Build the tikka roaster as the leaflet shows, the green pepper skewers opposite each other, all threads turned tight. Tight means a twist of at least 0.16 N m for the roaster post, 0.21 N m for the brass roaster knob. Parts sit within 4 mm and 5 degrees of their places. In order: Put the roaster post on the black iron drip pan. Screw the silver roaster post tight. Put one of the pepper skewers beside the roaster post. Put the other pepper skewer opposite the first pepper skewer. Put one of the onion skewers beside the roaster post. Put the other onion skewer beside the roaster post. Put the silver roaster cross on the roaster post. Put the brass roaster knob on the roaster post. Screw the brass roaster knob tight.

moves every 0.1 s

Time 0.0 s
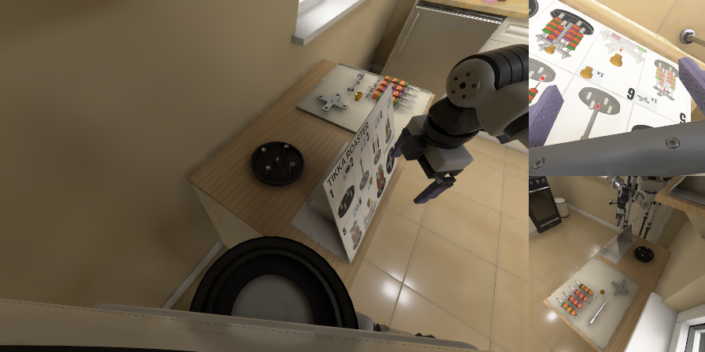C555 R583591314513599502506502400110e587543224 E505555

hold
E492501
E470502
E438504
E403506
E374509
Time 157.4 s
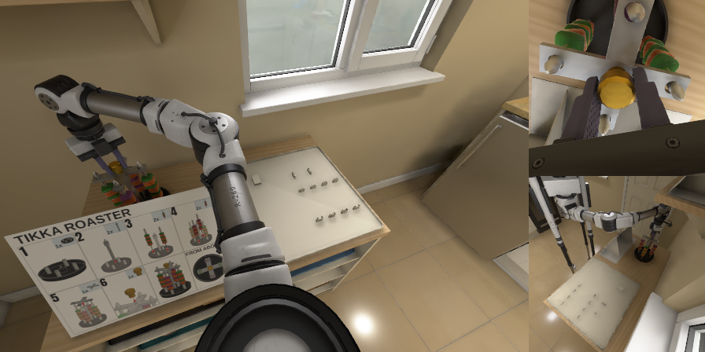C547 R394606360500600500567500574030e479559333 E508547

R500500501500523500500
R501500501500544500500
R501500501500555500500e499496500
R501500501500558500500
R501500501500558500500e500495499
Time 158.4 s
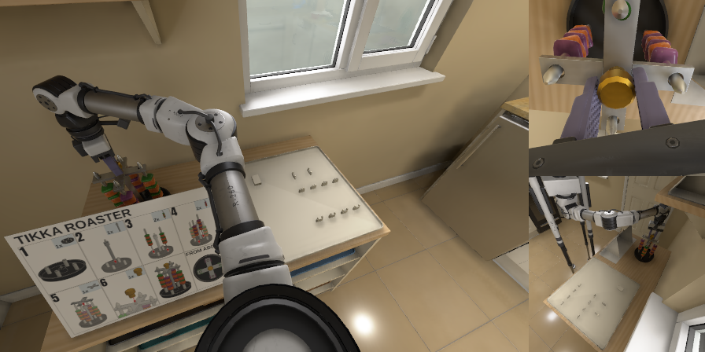C547 R394607360501600501554500416030e479557333 E508547

R501500501500558501500e503493499
R502500501500558501500
R502500501500558501500
R502500500500559501500e503495500
R502500500500559501500
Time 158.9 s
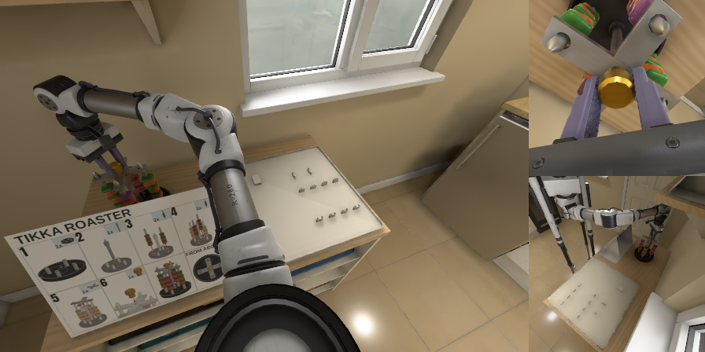C547 R394607361500600501456501410030e479555332 E508547

R502500500500558501500e501494500
R502500500500558500500
R501500500500558501500e501493499
R501500500500558501500
R501500499499558501500e501493499
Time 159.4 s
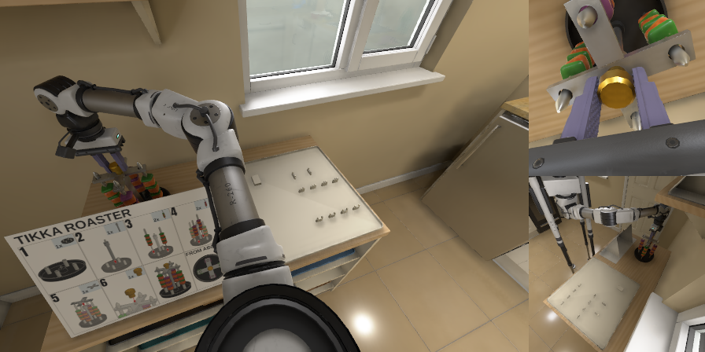C547 R394607361501600501400501491030e479552332 E508547

R501500499499559501500
R501500499500559501500e501494499
R500500499500558501500
R500500499500554501500e501492498
R500500500500536501500
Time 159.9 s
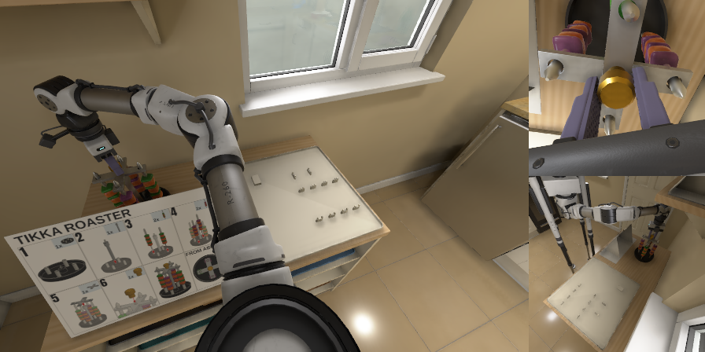C547 R394607361501600501437500577030e479549331 E508547

hold
hold
hold
hold
R500499500500499501526
R500498500500498501500
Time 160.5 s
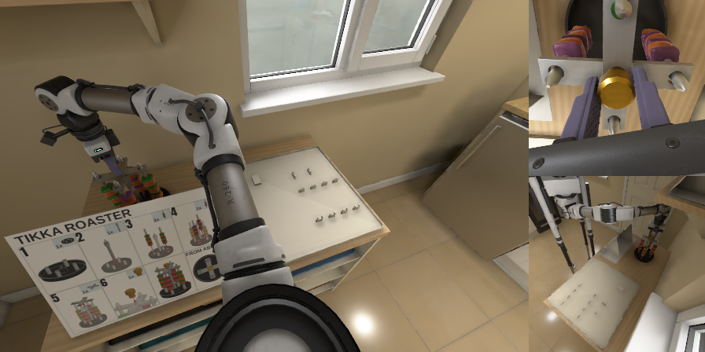C547 R394607361500600500440500580030e479549331 E508547

hold
R500498500501498500500
hold
hold
hold
hold
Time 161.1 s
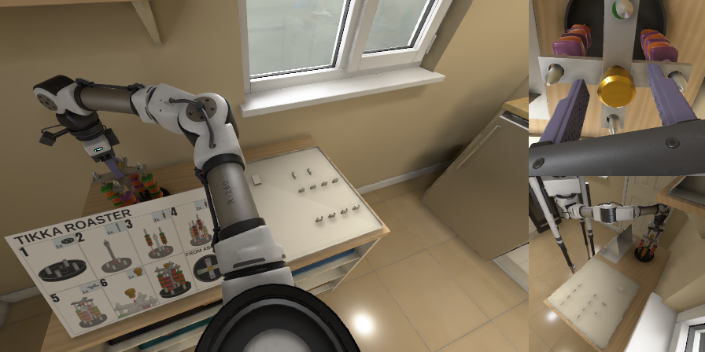C547 R394607361500600501438499579056e479549331 E508547

hold
R500487500
R500473499500500501503
R503459496502500503500
R508454493505500505509e521481499
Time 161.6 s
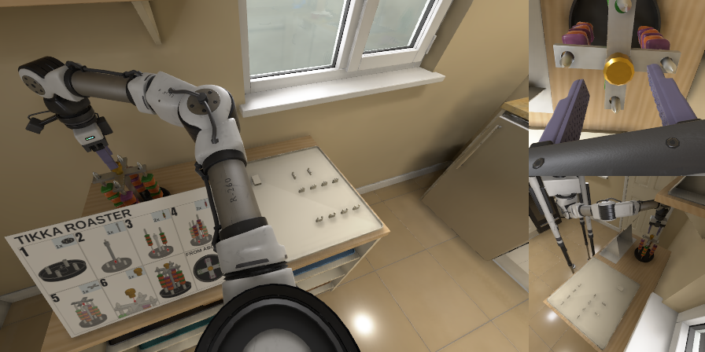C547 R395595360497600503439496579056e481545330 E508547

R513458488510501510500e539487505
R517468485513501513512e550500510
R516476485512500513500e546506509
R513481487510500510500e534507506
R508487491507500507500e522504503
